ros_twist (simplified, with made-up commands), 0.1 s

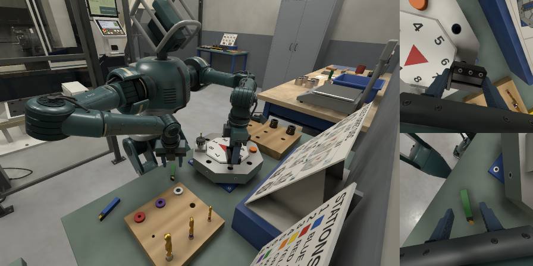R 265 -194 856, -15 17 -97, 75 66 0, 52. L 476 -96 956, 0 0 -100, 60 -80 0, 63. Base. Camera 687 -593 1350, -51 69 -51, 79 61 4

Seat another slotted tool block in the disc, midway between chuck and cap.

right_twist: {linear: {x: 0.000, y: 0.000, z: 0.000}, angular: {x: 0.00, y: 0.00, z: 0.00}}
right_gripper: {position: 0.052}
left_twist: {linear: {x: 0.001, y: 0.001, z: -0.020}, angular: {x: 0.00, y: 0.00, z: 0.00}}
left_gripper: {position: 0.053}
cmd_vel: {linear: {x: 0.000, y: 0.000}, angular: {z: 0.00}}
